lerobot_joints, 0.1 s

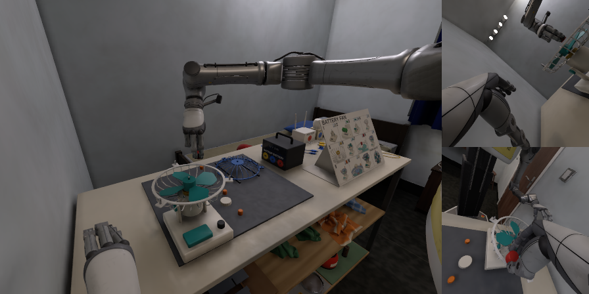R joints 81 38 -70 67 125 -86 -87, 672 -104 222, 0 1 -100, -65 76 0, 20, tips 15 30 134, 26 66 136, 7 66 135, -11 47 60. L joints -15 18 -15 125 -14 -17 15, 543 256 156, 81 -2 -59, -56 29 -78, 104, tips 9 10 133, 25 -112 135, 7 -113 135, -11 -113 131. Torso joints 761. Base. Camera 210 315 507, 60 -69 -39, -76 -65 -1
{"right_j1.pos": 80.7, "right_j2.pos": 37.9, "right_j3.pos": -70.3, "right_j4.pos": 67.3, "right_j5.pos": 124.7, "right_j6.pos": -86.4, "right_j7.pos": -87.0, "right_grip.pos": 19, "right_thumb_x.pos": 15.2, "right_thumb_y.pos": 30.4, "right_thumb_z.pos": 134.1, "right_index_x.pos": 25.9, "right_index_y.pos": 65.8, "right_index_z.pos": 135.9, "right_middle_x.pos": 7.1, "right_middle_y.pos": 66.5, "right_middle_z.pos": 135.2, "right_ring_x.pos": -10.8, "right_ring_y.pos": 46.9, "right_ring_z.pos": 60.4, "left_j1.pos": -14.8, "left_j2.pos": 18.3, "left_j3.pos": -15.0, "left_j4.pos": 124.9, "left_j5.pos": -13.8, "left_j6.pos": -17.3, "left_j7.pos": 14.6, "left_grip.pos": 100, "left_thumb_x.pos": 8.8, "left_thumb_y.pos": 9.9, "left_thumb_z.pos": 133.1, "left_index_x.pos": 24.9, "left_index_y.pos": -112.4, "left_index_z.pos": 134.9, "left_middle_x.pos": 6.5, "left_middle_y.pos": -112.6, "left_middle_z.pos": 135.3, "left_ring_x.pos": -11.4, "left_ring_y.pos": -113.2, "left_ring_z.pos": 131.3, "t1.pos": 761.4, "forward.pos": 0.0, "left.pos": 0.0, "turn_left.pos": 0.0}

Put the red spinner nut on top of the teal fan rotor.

{"right_j1.pos": 82.4, "right_j2.pos": 31.6, "right_j3.pos": -70.4, "right_j4.pos": 64.3, "right_j5.pos": 123.9, "right_j6.pos": -94.6, "right_j7.pos": -96.8, "right_grip.pos": 5, "right_thumb_x.pos": 17.2, "right_thumb_y.pos": 46.8, "right_thumb_z.pos": 129.1, "right_index_x.pos": 24.0, "right_index_y.pos": 56.4, "right_index_z.pos": 132.8, "right_middle_x.pos": 6.8, "right_middle_y.pos": 59.5, "right_middle_z.pos": 132.3, "right_ring_x.pos": -10.8, "right_ring_y.pos": 46.1, "right_ring_z.pos": 60.8, "left_j1.pos": -14.8, "left_j2.pos": 18.4, "left_j3.pos": -15.0, "left_j4.pos": 125.1, "left_j5.pos": -13.8, "left_j6.pos": -17.5, "left_j7.pos": 14.7, "left_grip.pos": 100, "left_thumb_x.pos": 8.8, "left_thumb_y.pos": 9.9, "left_thumb_z.pos": 133.1, "left_index_x.pos": 24.9, "left_index_y.pos": -112.5, "left_index_z.pos": 134.8, "left_middle_x.pos": 6.5, "left_middle_y.pos": -112.5, "left_middle_z.pos": 135.3, "left_ring_x.pos": -11.4, "left_ring_y.pos": -113.2, "left_ring_z.pos": 131.3, "t1.pos": 761.1, "forward.pos": 0.0, "left.pos": 0.0, "turn_left.pos": 0.0}
